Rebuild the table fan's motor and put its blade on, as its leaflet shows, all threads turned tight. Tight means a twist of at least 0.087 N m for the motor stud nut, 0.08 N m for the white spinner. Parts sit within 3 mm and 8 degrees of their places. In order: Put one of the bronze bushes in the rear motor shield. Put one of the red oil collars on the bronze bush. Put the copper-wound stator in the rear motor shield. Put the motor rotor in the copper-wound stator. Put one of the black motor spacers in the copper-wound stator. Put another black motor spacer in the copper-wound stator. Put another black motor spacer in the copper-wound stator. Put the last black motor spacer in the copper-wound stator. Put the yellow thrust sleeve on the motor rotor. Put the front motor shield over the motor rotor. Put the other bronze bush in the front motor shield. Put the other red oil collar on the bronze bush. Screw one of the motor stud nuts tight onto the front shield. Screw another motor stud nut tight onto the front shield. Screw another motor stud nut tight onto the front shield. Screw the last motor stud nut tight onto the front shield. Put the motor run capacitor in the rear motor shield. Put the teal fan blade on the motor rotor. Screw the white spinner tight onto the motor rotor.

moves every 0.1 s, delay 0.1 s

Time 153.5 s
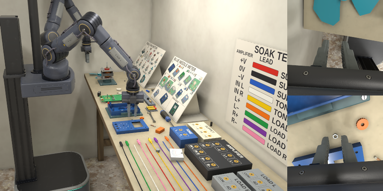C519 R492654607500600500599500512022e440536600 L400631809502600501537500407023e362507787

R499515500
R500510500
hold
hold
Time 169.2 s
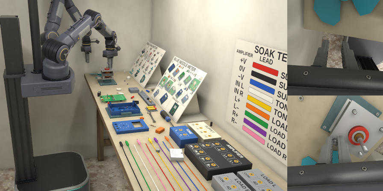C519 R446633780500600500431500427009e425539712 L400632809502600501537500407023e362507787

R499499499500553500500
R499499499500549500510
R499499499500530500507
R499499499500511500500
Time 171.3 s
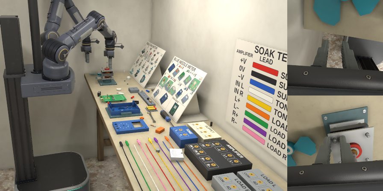C519 R446633780500600500530500405016e431542709 L400632809502600501537500407023e362507787

R499499498500447500500
R500499498500446500500
R499499499500447500500
R499499499500447500500
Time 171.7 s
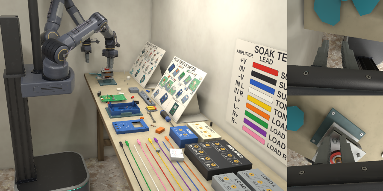C519 R446633779500600500590500455016e435544707 L400632809502600501537500407023e362507787

R499499499500446500500e510510496
R500499499500447500500
R500499499500448500500
R500499498500447499500
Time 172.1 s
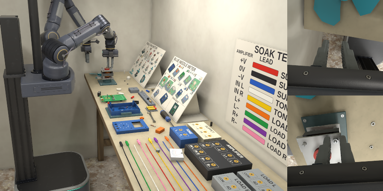C519 R446633780500600500594500534016e439548706 L400632809502600501537500407023e362507787

R499499499500447499500
R499499499500447500500
R500500499500446500500
R500500499500447500500e507510497
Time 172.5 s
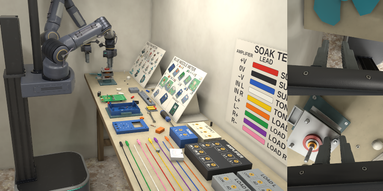C519 R446633780500600500541500591016e441550705 L400632809502600501537500407023e362507787

R499499499500447500500
R499499498500451500500
R499499499500470500500
R499499499500489500500
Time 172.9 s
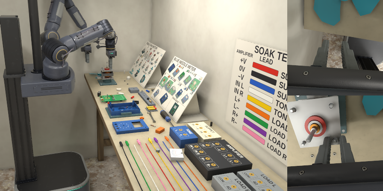C519 R446633779500600500465500594016e444553704 L400632809502600501537500407023e362507787

hold
R499499498500500500484
hold
hold
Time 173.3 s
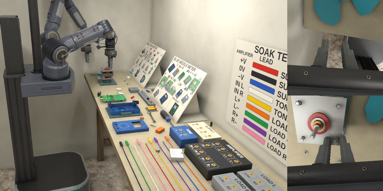C519 R446633779500600500456500590016e444554704 L400632809502600501537500407023e362507787

hold
hold
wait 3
R500500499500522500500
R500500499500545500500
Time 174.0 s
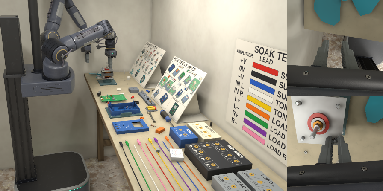C519 R446633780500600500456500590009e444554704 L400632809502600501537500407023e362507787

R500500499500553499500e496497502
R500500499500553499500
R500500499500553500500
R500500498500553500500
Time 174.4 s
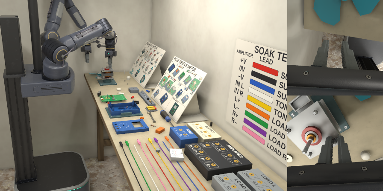C519 R446633780500600500527500596009e442552704 L400632809502600501537500407023e362507787

R500500498500554500500
R500500498500554500500
R499500498500554499500
R499500498500554500500
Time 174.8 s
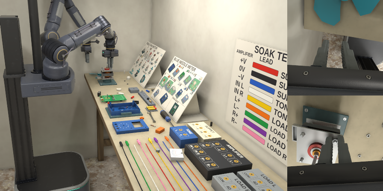C519 R446633780500600500588500547009e439548706 L400632809502600501537500407023e362507787

R499500498500554500500e494496504
R499500498500554500500
R499500498500553500500
R499500498500554500500
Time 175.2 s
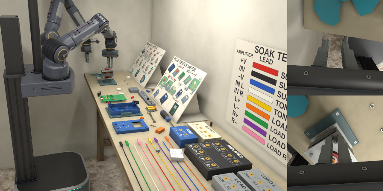C519 R446633780500600500595500469009e436545707 L400631809502600501537500407023e362507787

R499500498500554500500
R499500498500554501500
R499500498500554501500e493498505
R499500498500553500500
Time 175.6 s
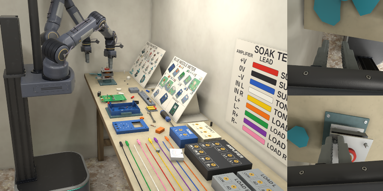C519 R446633780500600500542500409009e432542709 L400632809502600501537500407023e362507787

R499500498500553500500
R498500499500553500500
R498500499500553500500
R498500499500554500500
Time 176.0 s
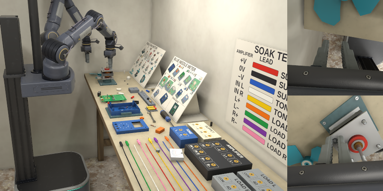C519 R446633780500600500464500407009e428540711 L400632809502600501537500407023e362507787

R499500499500554500500e491499505
R499500499500553500500
R499500499500554500500
R499500499500549500510
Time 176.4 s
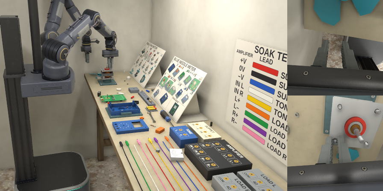C519 R446633779500600500408500462009e423539713 L400631809502600501537500407023e362507787

R499500499500531500507
hold
hold
hold
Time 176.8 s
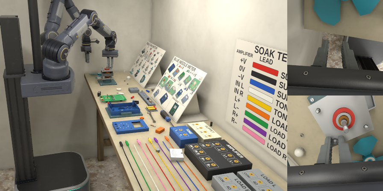C519 R446633779500600500400500508016e420539715 L400632809502600501537500407023e362507787

hold
R499498499500478500500
R499499499500456500500
R500499499501447500500
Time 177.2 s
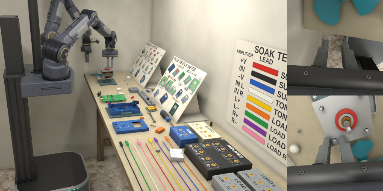C519 R446633780500600500401500486016e420539714 L400632809502600501537500407023e362507787

R500499498501447500500
R500499498500447500500e514505493
R499499499500446500500
R499499499500446500500
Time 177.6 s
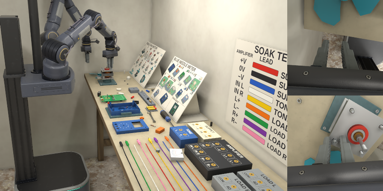C519 R446633779500600500441500419016e426540712 L400632809502600501537500407023e362507787

R499499499500446500500
R500499499500448500500
R500499499500447500500
R499500498500446500500
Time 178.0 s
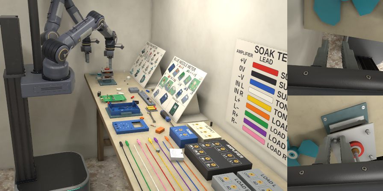C519 R446633780500600500518500402016e430542710 L400631809502600501537500407023e362507787

R499500498500447500500
R499499499500448500500e511508495
R500499499500447500500
R500499499500447500500
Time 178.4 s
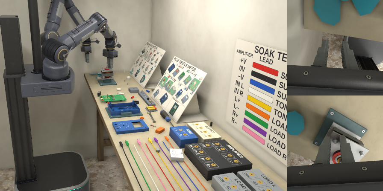C519 R446633780500600500583500445016e435544708 L400631809502600501537500407023e362507787

R500499498500446500500
R499499499501447500500
R499500499501447500500
R499500499500447499500
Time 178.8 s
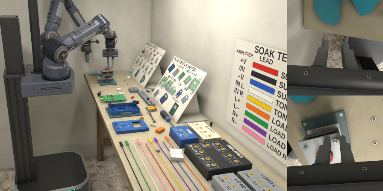C519 R446633780500600500597500522016e438547706 L400632809502600501537500407023e362507787

R500499498500447499500e509510496
R500499498500447500500
R500499499500447500500
R499499499500448500500
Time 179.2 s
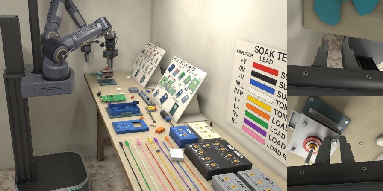C519 R446633779500600500552500586016e442550704 L400632809502600501537500407023e362507787

R499499499500446500500
R499499499500446500500
R499499499500450500500
R499499499500470500500
